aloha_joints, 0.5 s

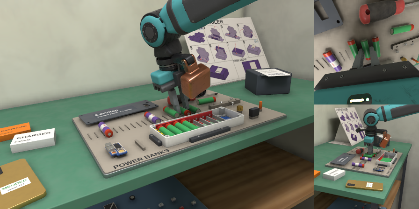R joints -12 -8 117 -14 75 -162, 548 51 881, -1 -23 -97, -4 -97 23, 19. Camera 25 431 1106, 82 -47 -32, -51 -86 -5
[-0.207, -0.134, 2.037, -0.236, 1.308, -2.821, 0.17]

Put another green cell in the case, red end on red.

[-0.206, -0.133, 2.039, -0.236, 1.305, -2.821, 0.00]
